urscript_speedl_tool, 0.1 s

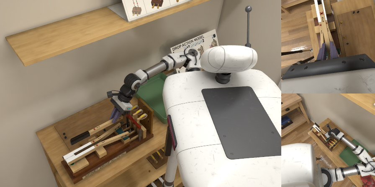R -127 1030 909, -44 84 -32, -59 0 81, 13. Base. Camera 2093, 1 68 73, 100 -1 0

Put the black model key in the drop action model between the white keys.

speedl(in_tool([-0.043, -0.033, 0.078, 0.00, 0.00, 0.00]), a=5)
rq_move(255)
set_base([0.000, 0.000, 0.00])
